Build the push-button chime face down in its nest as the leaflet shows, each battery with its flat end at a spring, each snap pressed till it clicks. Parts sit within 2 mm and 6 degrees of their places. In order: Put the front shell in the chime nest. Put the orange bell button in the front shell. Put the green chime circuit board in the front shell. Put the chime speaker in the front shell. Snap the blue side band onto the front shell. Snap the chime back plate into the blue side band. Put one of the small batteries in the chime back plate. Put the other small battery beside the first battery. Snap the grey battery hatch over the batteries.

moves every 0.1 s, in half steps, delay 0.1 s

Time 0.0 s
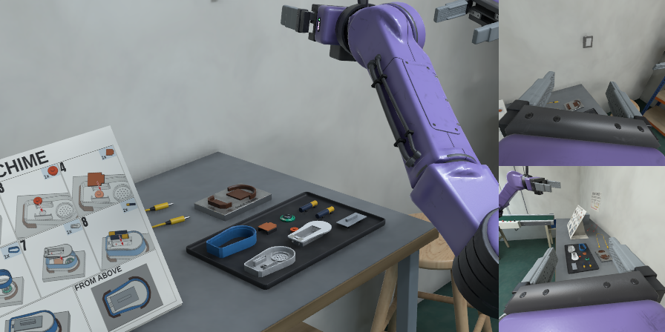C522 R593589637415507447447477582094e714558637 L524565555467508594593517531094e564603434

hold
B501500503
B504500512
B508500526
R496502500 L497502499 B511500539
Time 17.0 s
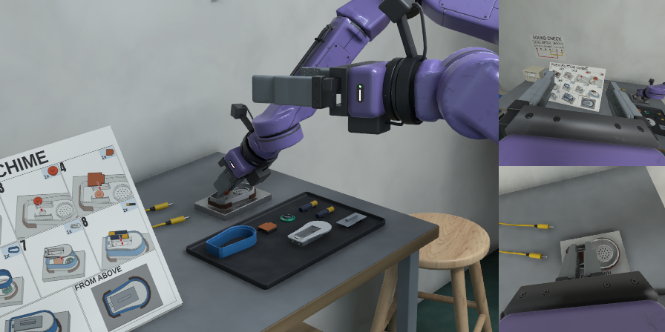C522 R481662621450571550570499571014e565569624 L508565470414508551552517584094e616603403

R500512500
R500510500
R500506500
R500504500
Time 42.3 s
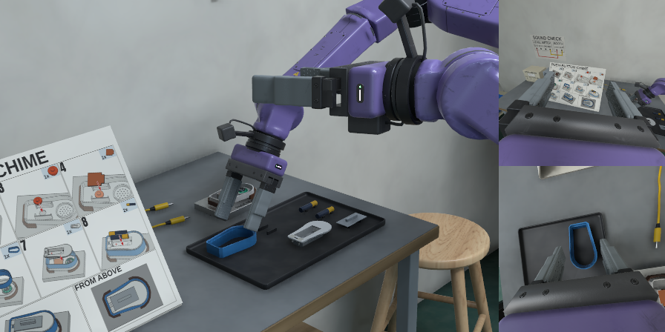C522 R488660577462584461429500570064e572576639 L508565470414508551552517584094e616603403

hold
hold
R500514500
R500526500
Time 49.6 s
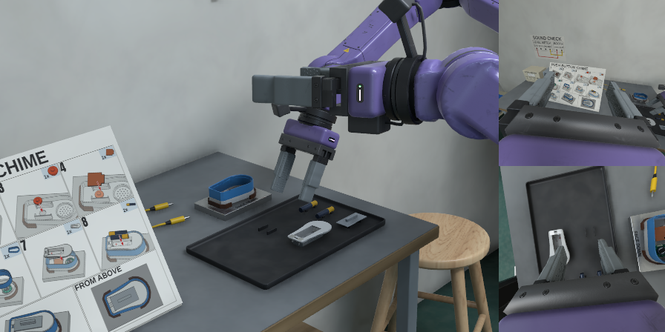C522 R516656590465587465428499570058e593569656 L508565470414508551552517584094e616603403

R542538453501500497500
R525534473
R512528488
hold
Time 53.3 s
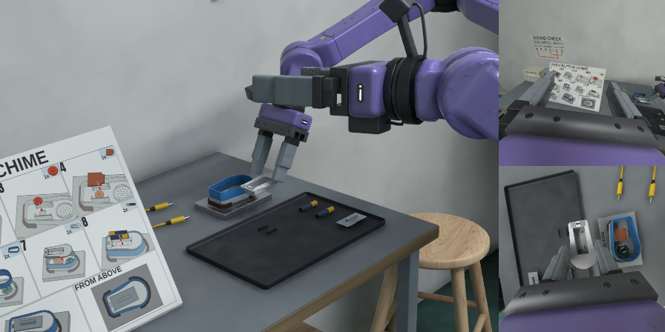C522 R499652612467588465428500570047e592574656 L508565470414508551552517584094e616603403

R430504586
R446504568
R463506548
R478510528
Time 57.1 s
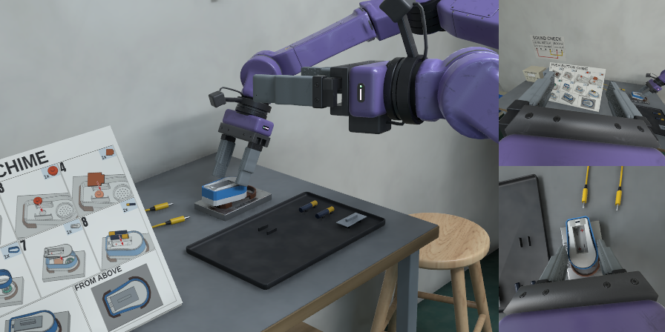C522 R484658621466587465428499569054e581582650 L508565470414508551552517584094e616603403

hold
R500528500
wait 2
R500532500
R500536500
hold
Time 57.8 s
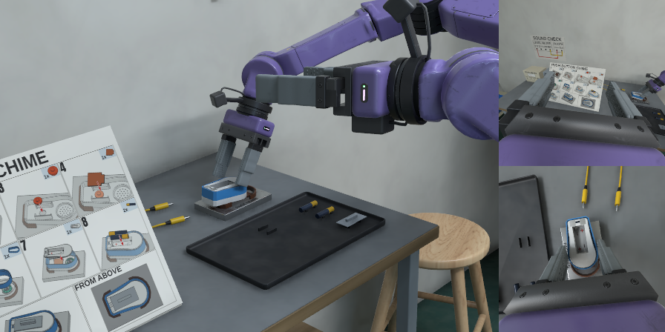C522 R484658621465587465428498569054e581582650 L509565469414507551552517584094e616603403

hold
hold
R500540500
R500544500
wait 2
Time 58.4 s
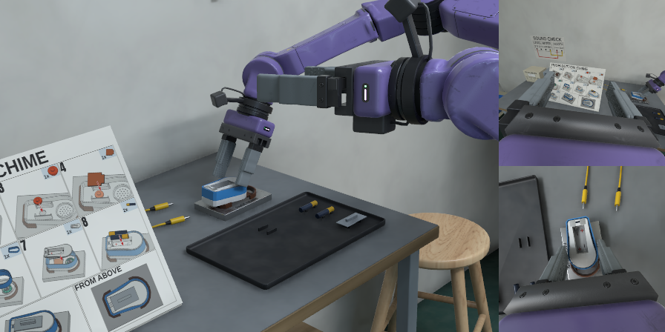C522 R484658621464587465428498569054e581583650 L509565469414507551551517584094e616603403

hold
R500524500
R500504500501500493500
R500496500505500491500
R500492500507500492500
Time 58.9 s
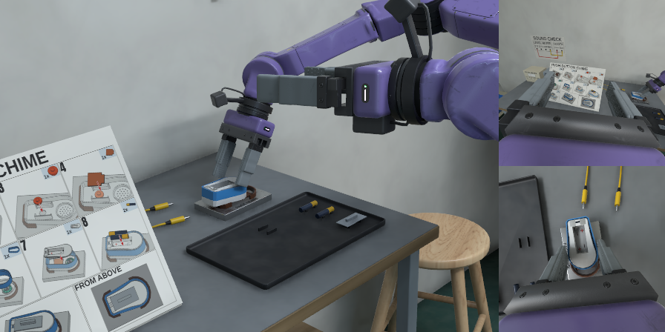C522 R484658621465587466428499569054e581582650 L509565469414508551551517584094e616604403

R504492503508498494500
R510492506509498496500
R515494513
R517498516
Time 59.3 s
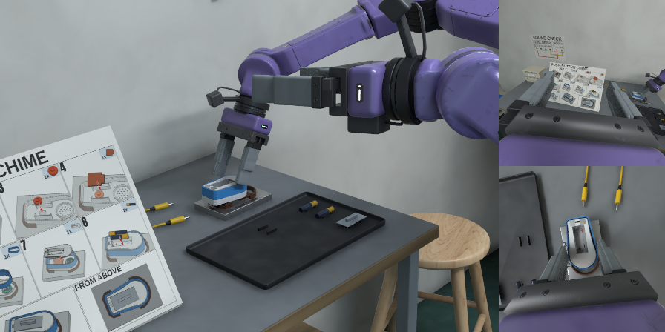C522 R484657622468590469427498569054e581580649 L508565470414508551552517584094e616603403

R515500517
R510500513
R508500507
hold
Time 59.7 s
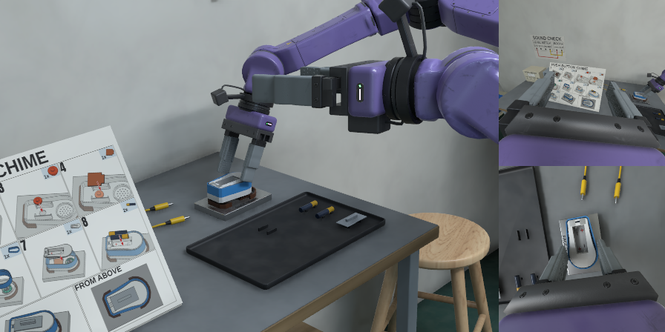C522 R487657624469590470427498569054e582579651 L508565470414508551552517584094e616603403

hold
hold
hold
R500504500500502500500
R502506499
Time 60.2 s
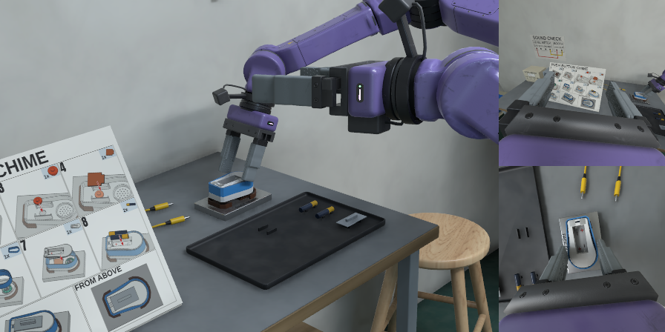C522 R487657625469590470427498569054e583579651 L508565470414508551552517584094e616603403

R502510499
R502510499
R501510502
R500510500
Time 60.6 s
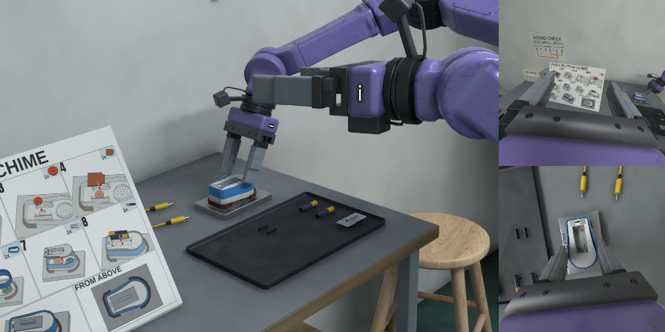C522 R487659625469590470428498569054e583580651 L508565470414508551552517584094e616603403

hold
R500506500
hold
hold
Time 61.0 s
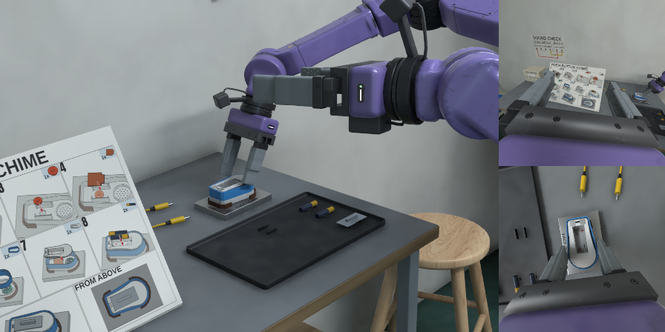C522 R487659624469590470428498569054e582580651 L508565470414508551552517584094e616603403

R500500500
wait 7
R500500500500500500510
R500500500500500500508
hold
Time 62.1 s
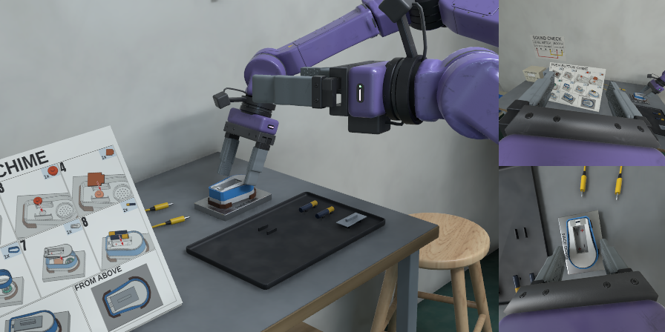C522 R487659624469590470428498569064e582580651 L508565470414508551552517584094e616603403

hold
R500498500
R500488500
R497482499498500501500
R488482488493500503500
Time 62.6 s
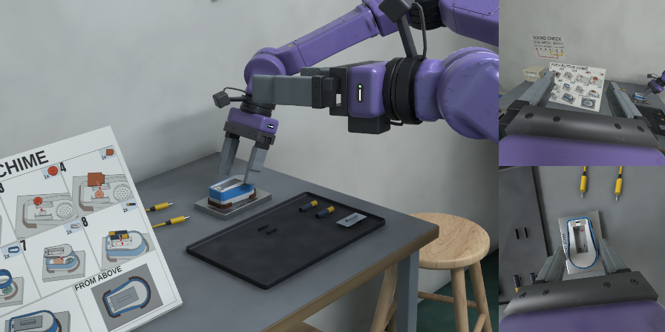C522 R487658624469590470428498569062e583579651 L508565470414508551552517584094e616603403

R478488477487500506500
R479496479
hold
R493498494
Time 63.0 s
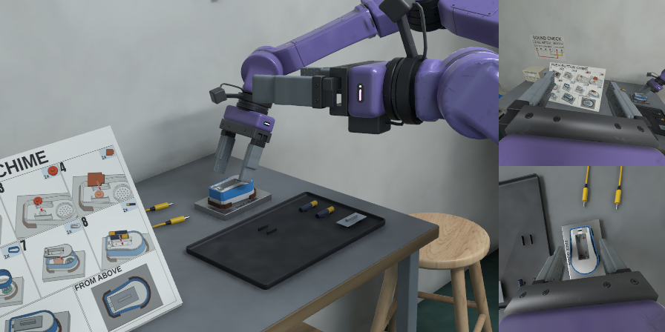C522 R484656622467588466428500569062e582581650 L508565470414508551552517584094e616603403

R499500498498500501460
hold
R500500500
hold
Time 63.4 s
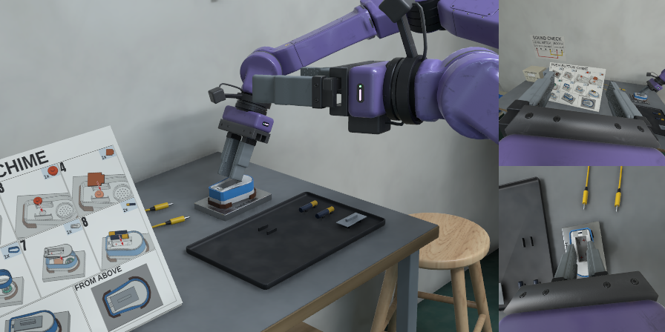C522 R484656621466587465428500569022e581581650 L508565470414508551552517584094e616603403

R500500500
R500506500
R500514500
R500522500
R500526500
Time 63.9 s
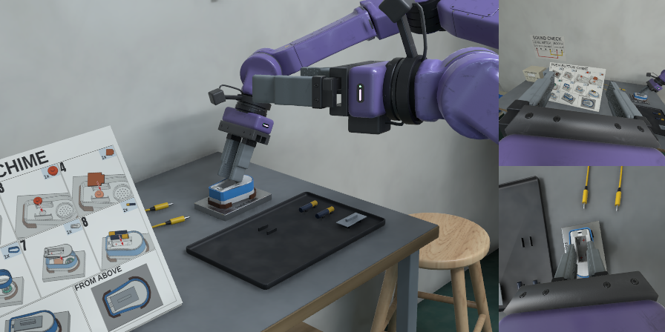C522 R484658621466587465428500569022e581582650 L508565470414508551552517584094e616603403

R500528500
R500534500
R500534500
R500534500
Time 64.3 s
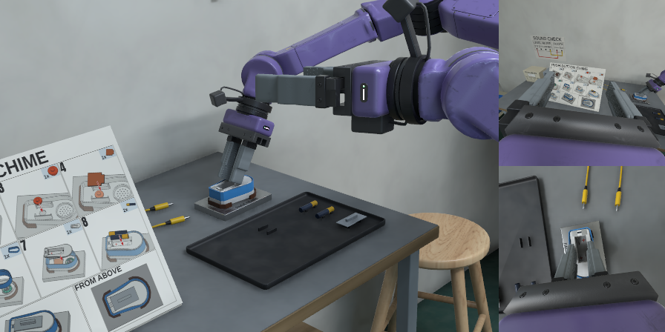C522 R484658621465587465428499569022e581583650 L509565469414507551552517584094e616603403

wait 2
R500518500
R500500500
R500476500
R502452499
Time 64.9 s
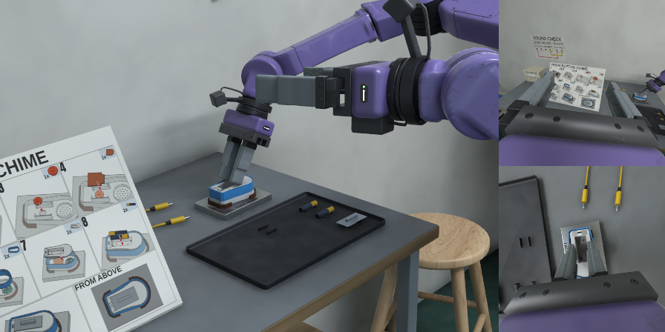C522 R484658621466587465428500569022e581582650 L508565470414508551552517584094e616604403

R514448493
R534460488499500503497
R570482480495502504500
R599494471492502506500
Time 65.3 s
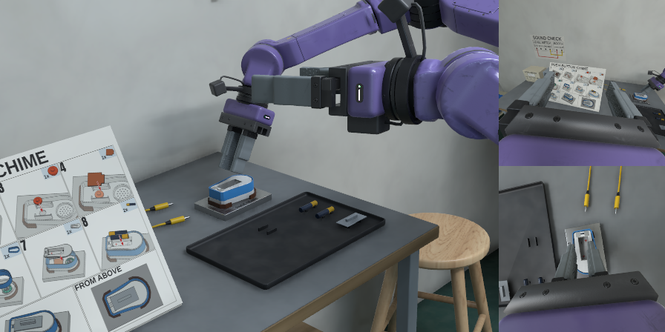C522 R487652620466587465428500569019e586578653 L508565470414508551552517584094e616603403

R622498464490502507500
R637498457491500509500
R642500455489500510500
R641506453489500510500
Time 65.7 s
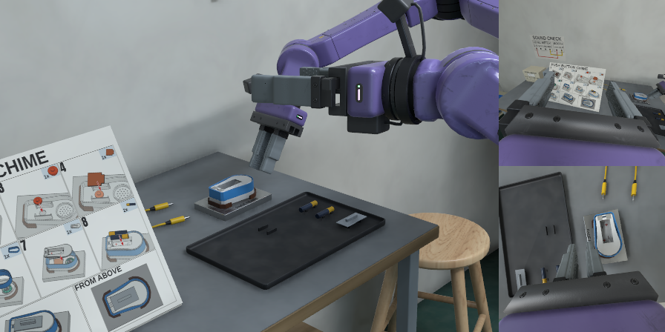C522 R502651617462585462429500570019e599577661 L508565470414508551552517584094e616603403

R632520455488500508500
R615532458490500507500
R591546468
R566554475495500503500
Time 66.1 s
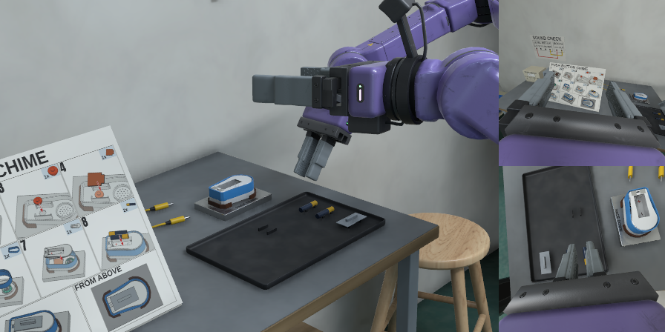C522 R524654609457580458429500571019e621585668 L508565470414508551552517584094e616603403

R538548486
R519536493
R507522497
R502510499
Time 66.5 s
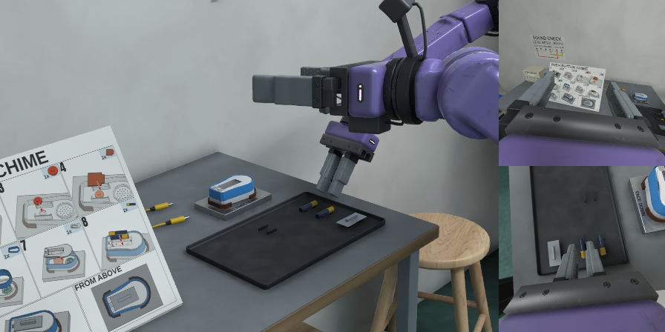C522 R531661607457579456429500571019e623587668 L508565470414508551552517584094e616603403

hold
hold
hold
R501514502
R501526502
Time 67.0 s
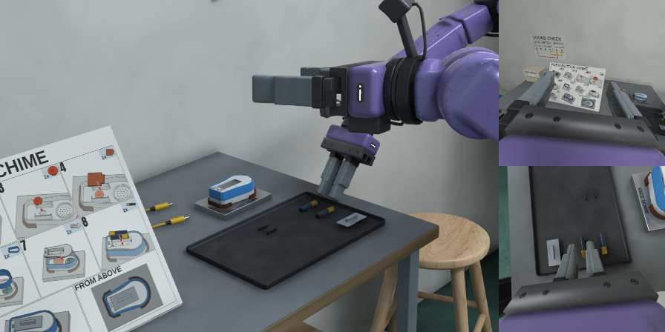C522 R531662607457579456429500571019e623587668 L508565470414508551552517584094e616603403

R501532502
R501528502
R501520502
R501512502
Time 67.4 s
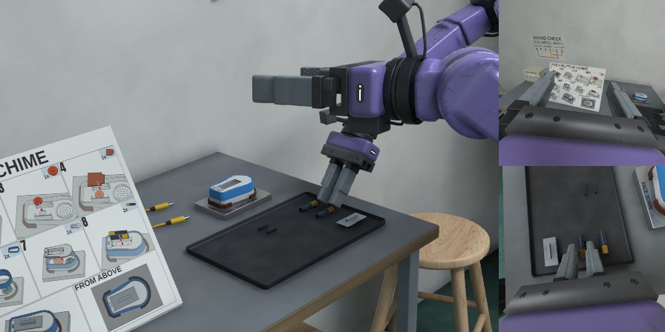C522 R531666607457579456429501571019e621587668 L508565470414508551552517584094e616603403

R500506500
hold
hold
R500500500501500502488
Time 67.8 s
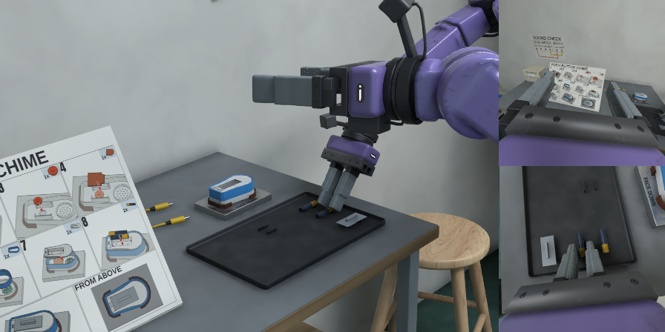C522 R531668607457579456429501571019e620587668 L508565470414508551552517584094e616603403

hold
hold
hold
hold
